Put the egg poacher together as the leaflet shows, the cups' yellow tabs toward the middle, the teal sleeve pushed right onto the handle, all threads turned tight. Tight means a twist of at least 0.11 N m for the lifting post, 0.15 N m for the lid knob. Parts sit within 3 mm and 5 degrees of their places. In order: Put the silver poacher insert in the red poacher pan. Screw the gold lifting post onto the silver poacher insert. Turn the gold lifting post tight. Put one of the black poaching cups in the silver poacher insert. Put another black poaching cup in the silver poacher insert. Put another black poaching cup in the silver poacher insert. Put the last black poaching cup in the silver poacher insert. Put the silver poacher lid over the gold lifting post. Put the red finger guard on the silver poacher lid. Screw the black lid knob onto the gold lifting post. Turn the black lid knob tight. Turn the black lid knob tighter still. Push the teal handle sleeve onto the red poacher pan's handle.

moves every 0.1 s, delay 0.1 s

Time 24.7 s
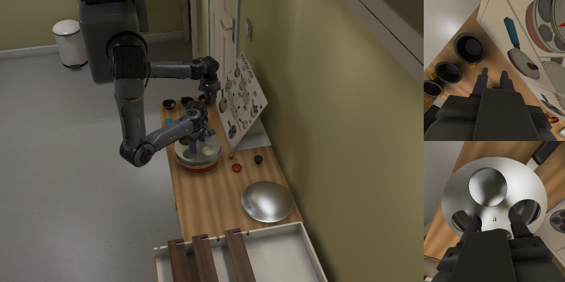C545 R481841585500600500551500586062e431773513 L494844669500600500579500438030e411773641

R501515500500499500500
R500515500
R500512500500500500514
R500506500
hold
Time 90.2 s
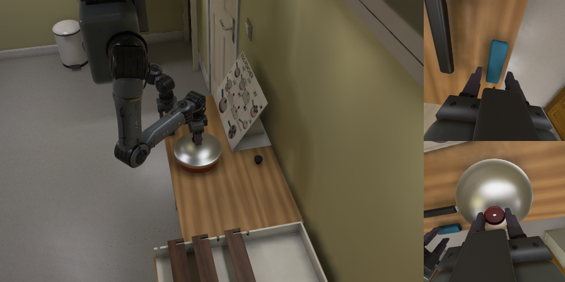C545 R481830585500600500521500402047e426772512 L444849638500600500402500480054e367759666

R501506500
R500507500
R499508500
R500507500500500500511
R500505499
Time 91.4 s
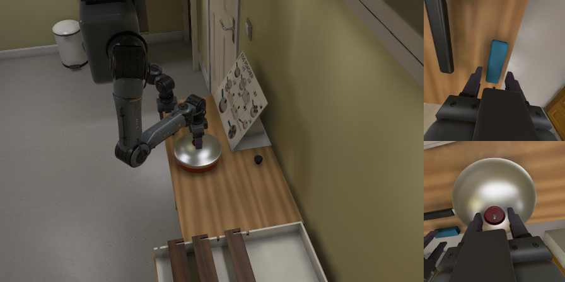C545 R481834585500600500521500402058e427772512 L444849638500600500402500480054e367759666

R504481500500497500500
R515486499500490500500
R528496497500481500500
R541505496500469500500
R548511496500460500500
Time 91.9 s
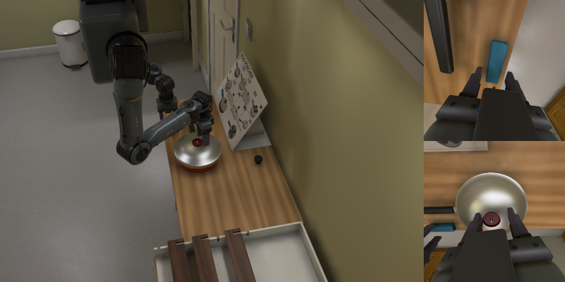C545 R490829584500600500542500409058e428773516 L444849638500600500402500480054e367759666

R550513496500455500500
R549513495500451500500
R549513495500449500500
R549512495500449500500e551493511
R550512495500450499500
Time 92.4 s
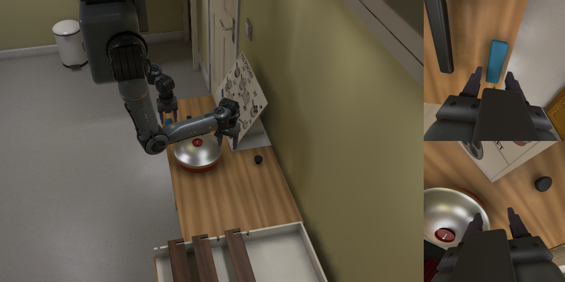C545 R517837581499600500597501476058e444773528 L444849638500600500402500480054e367759667

R551513494500451499500
R549513495500455500500
R546513496500460500500
R537513496500470500500
R527512496500481500500
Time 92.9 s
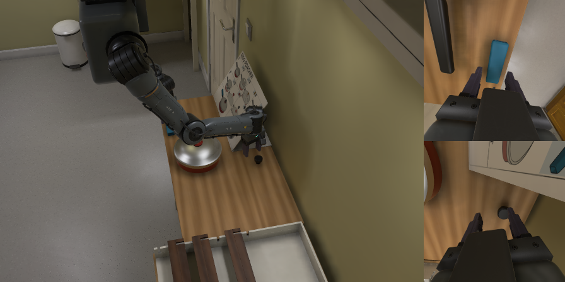C545 R543844578500600499582500557058e477762529 L444849638500600500402500480054e367759667

R515510497500491500500
R506507498
hold
R500501500
hold
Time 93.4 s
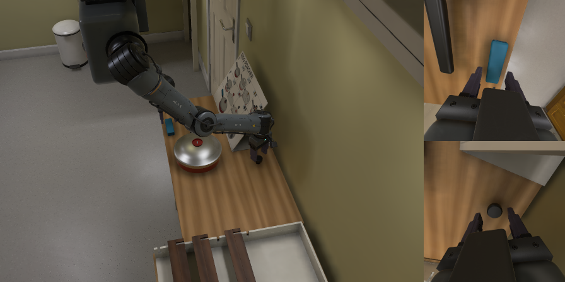C545 R549848577500600499575500567058e487755531 L444849638500600500402500480054e367759667

hold
R499507501
R499515501
R499515501
R500512501500500500460
R500507500501500500460
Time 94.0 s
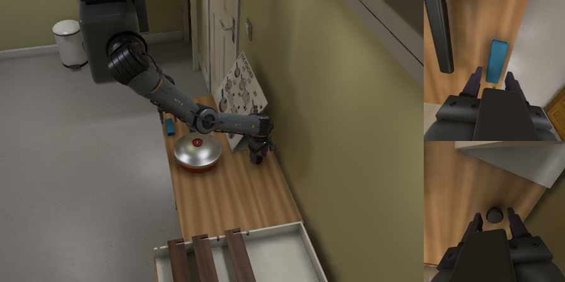C545 R548853577500600500575500567058e488754534 L444849638500600500402500480054e367759666

R500502500500500500460
hold
hold
R500500500500500500460
R500500500500500500463
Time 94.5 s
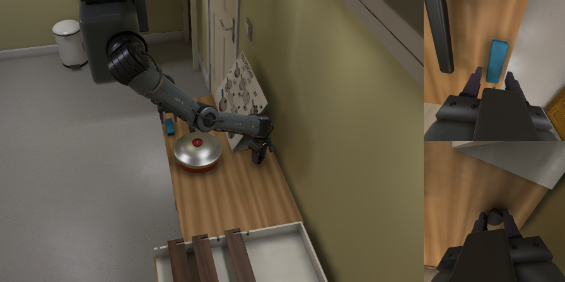C545 R549854577500600499575501567036e489753535 L444849638500600500402500480054e367759666

hold
hold
Re504497500
Re510492501
Re513488503
Re512487505
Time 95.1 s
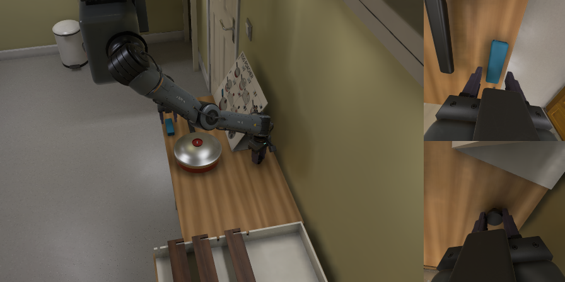C545 R549854578500600499575500567036e491751535 L444849638500600500402500480054e367759666

Re511487507
Re510487509
Re508488510
Re507489510
Re505490511
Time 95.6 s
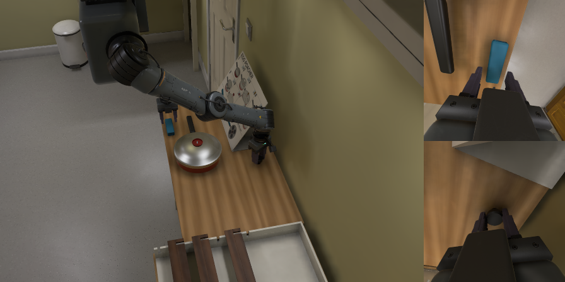C545 R549854577500600500575500567036e496745539 L444849638500600500402500480054e367759666

Re504490512
Re503491513
Re501493513
Re499494513
R501493502501500499500e507495490
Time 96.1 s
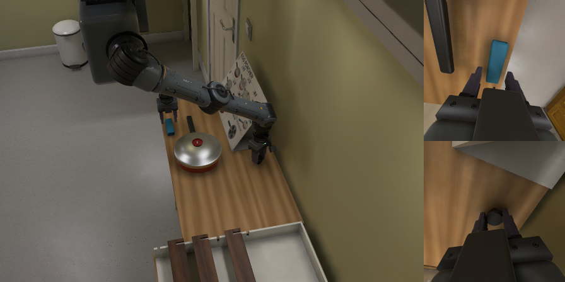C545 R549854577500600500575500567036e498740546 L444849638500600500402500480054e367759666

R495488501500500500500e513495466
R487486497e513497462
R478485500
R468482504
R460481504500492500500
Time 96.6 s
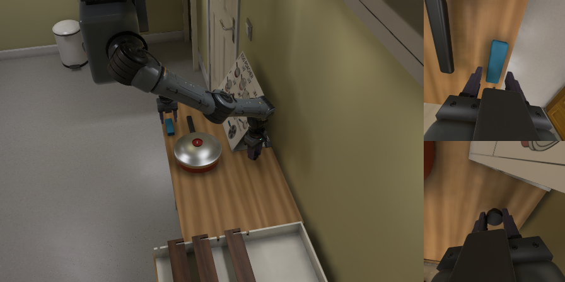C545 R542847578500600499575500566036e503738531 L444849638500600500402500480054e367759666

R455479505501475500500
R452479506501460501500
R454480506500450501500
R457482506500446500500
R458483505500444500500
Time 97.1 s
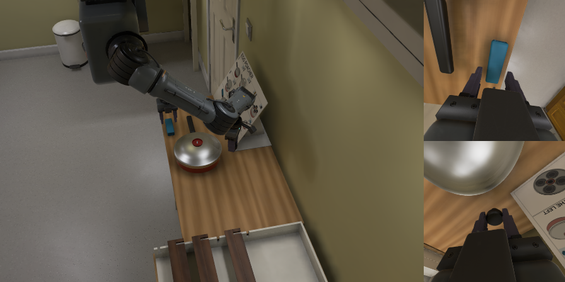C545 R517836581501600500520500598036e505736515 L444849638500600500402500480054e367759666

R460483504500444501500
R461483504499445501500e510484507
R459483504499446500500
R457483505500446500500
R458486505500450501500
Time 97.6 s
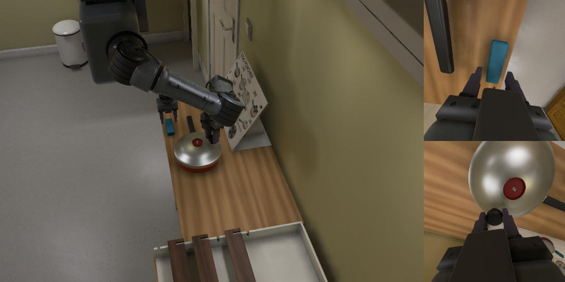C545 R495827583501600500424501565036e509729517 L444849638500600500402500480054e367759666

R465494504500462501500
R474502502500474500500
R486505501500486500500
R496505501500494500500
R500503500500498500500
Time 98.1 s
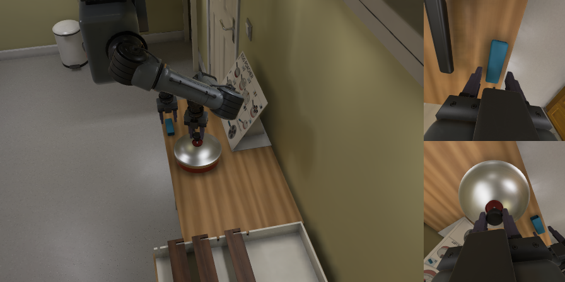C545 R481826585501600500401501517036e510728523 L444849638500600500402500480054e367759666

R500501500
hold
hold
R500502499
R500503499
R500505499
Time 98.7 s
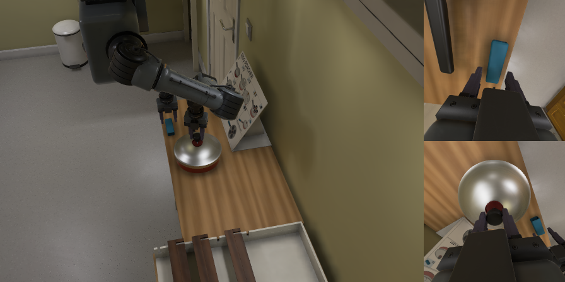C545 R481827585501600500401501516036e510728523 L444849638500600500402500480054e367759666

R501507499
R500509500
R500508500500504500500
R500505500500522500500
R499505500500543500500
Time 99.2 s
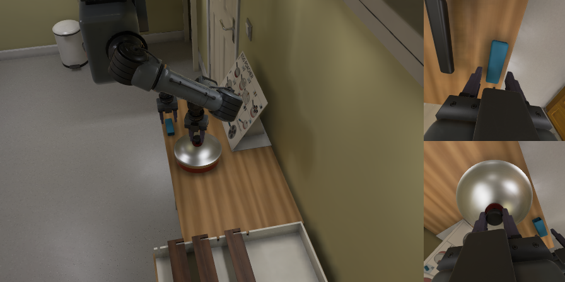C545 R481829584500600500402500522036e509730523 L444849638500600500402500480054e367759666

R499505501500552500500
R500505501500554500500
R500505501500555500500
R500505501500555500500e495508497
R500505501500554500500e498503499
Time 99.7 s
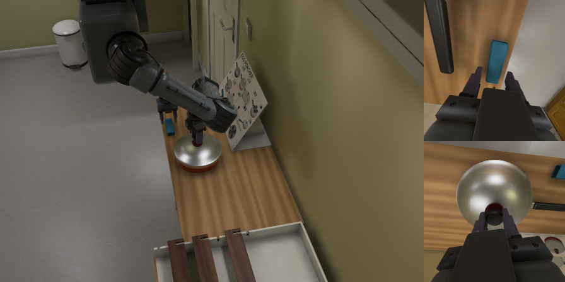C545 R481829585500600500463500593036e504738519 L444849638500600500402500480054e367759666

R500505501500554500500e499502500
R500505501500554500500e498503499
R500505500500554500500e498502499
R500505500500555500500e498503498
R501505500500555500500e500500500
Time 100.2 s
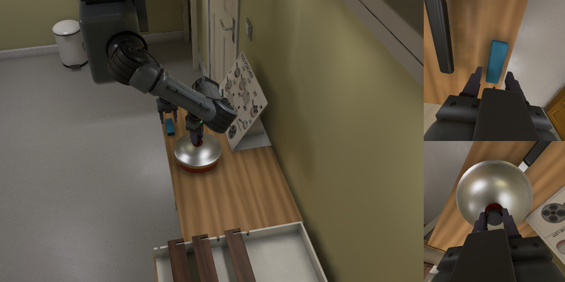C545 R481830585500600500559500581036e504738519 L444849638500600500402500480054e367759666

R501505500500554500500e498503499
R501505500500554500500e499502499
R501505500500554500500e498503498
R501505500500555500500e499501499
R500505500500555500500e497504497
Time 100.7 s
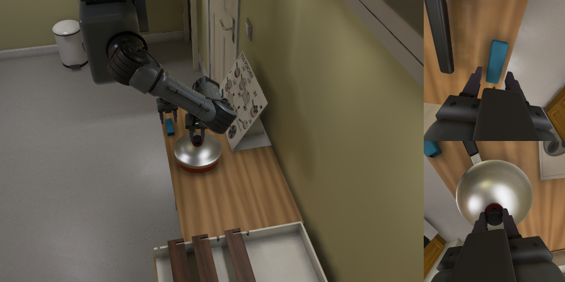C545 R481830585500600500600500492036e503738519 L444849638500600500402500480054e367759666

R500505500500554500500e498502499
R500505499500554500500e497504497
R500505499500554500500e493510495
R500505499500551500500e490513493
R500505500500547500514e482520491
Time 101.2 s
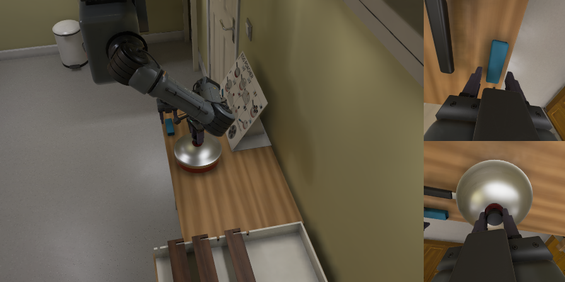C545 R481830585500600500547500412036e502740517 L444849638500600500402500480054e367759666

R500505500500534500500e479522490
R500505500500516500500e487514494
hold
hold
hold
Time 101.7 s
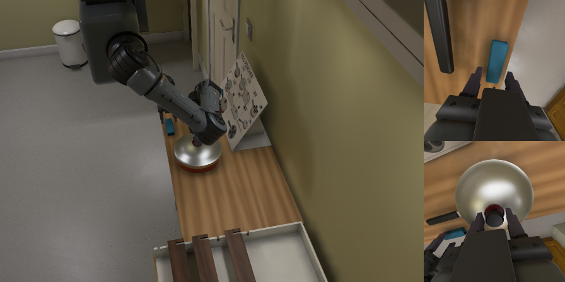C545 R481831585500600500509500400050e496747514 L444849638500600500402500480054e367759666

hold
hold
R499499500500476500500e512487505 L500500500
R499499501500452500500e519479509
R501498501500444500500
R499499500500444500500
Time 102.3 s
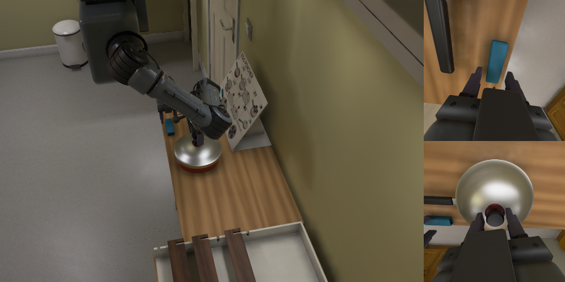C545 R481831585500600500552500415050e500743516 L444849638500600500402500480054e367759666

R499499499500444500500e512485507
R500499500500444500500
R500499500500444500500
R499499500500444500500
R500499500500444500500e510483511
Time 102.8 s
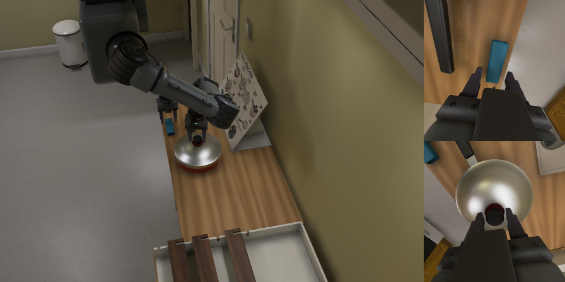C545 R481830585500600500600500504050e506735520 L444849638500600500402500480054e367759666

R500499500500443500500
R500499499500443500500e507487508
R500500499500444500500
R500500500500444500500
R500500501500443500500
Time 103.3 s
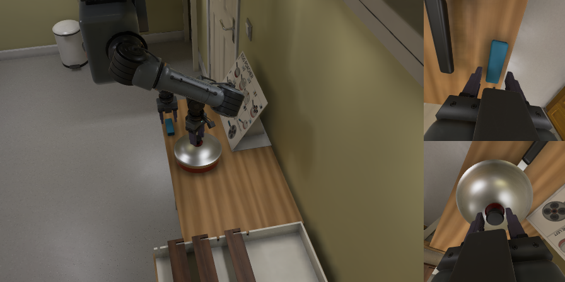C545 R481830585500600500544500590050e510727525 L444849638500600500402500480054e367759666

R500500500500444500500
R500500500500444500500e506481517
R500500500500444500500
R500500500500444500500
R500500500500444500500e501494505
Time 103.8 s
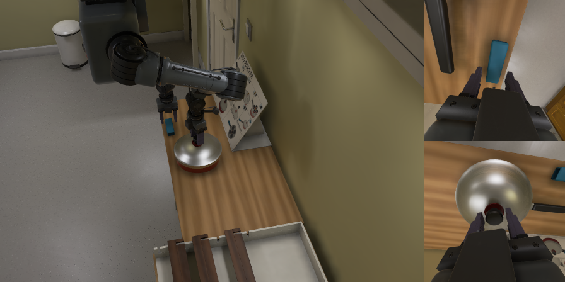C545 R481830585500600500442500581050e514717534 L444849638500600500402500480054e367759666

R500499500500444500500e500500500
R500500500500443500500e500500500
R500500500500443500500e500501499
R500500500500444500500e500501498
R500500500500448500460e500500499
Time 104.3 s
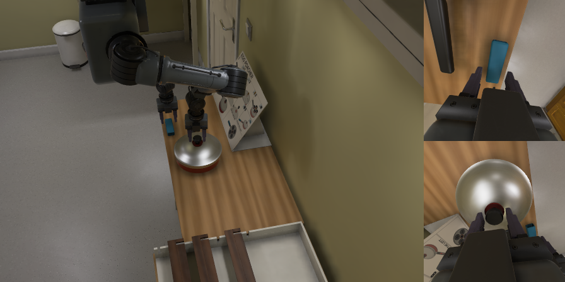C545 R481830585500600500401500488050e514716535 L444849638500600500402500480054e367759666

R500500500500467500460
R500500500500488500460
R500500500500498500460
R500500500500500500490
R500500500500501500490
R500500500500505500490
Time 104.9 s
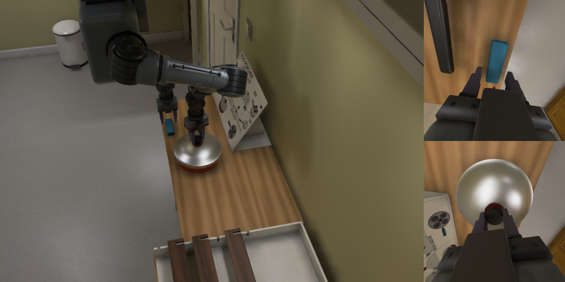C545 R481830585500600500413500450036e514715535 L444849638500600500402500480054e367759666

R500502500500524500500
R500504500500545500500
R500505500500555500500
R500505500500557500500
R500505500500557500500
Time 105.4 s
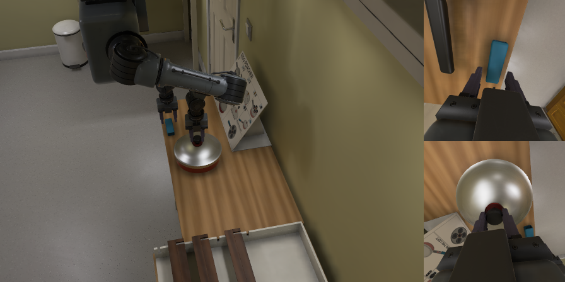C545 R481830585500600500400500504036e513721530 L444849638500600500402500480054e367759666

R500505500500557500500
R499505500500557500500
R499505500500557500500
R499505500500558500500e490518490
R499505500500558500500e490516491
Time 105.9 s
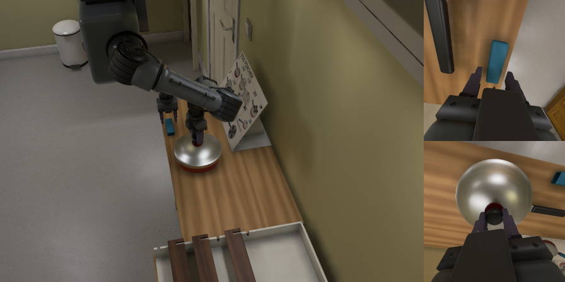C545 R481830585500600500455500589036e508731523 L444849638500600500402500480054e367759667

R499505500500557500500
R499505500500557500500
R499505500500557500500e494510496
R499505500500557500500e497505499
R499505501500557500500e499502500
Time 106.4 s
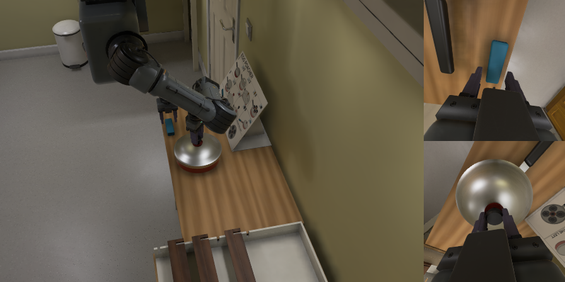C545 R481830585500600500557500582036e504738518 L444849638500600500402500480054e367759666

R499505501500557500500e497504499
R499505501500557500500e498503500
R499505501500558500500e498502500
R499505501500558500500e498502500
R500505501500557500500e497504499
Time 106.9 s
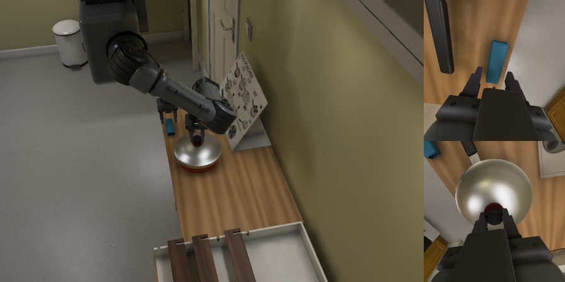C545 R481830585500600500599500489036e503739518 L444849638500600500402500480054e367759666

R500505501500557500500e498503499
R500505501500556500500e495507498
R500505501500547500500e492510496
R500505500500538500500e492510495
R499505501500534500500e485517493
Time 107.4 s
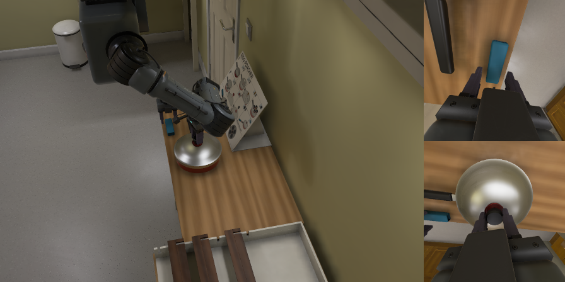C545 R481830585500600500544500410036e501741517 L444849638500600500402500480054e367759666

R500505501500526500514e478524491
R499505500e484516493
R499505500500503500500
hold
hold
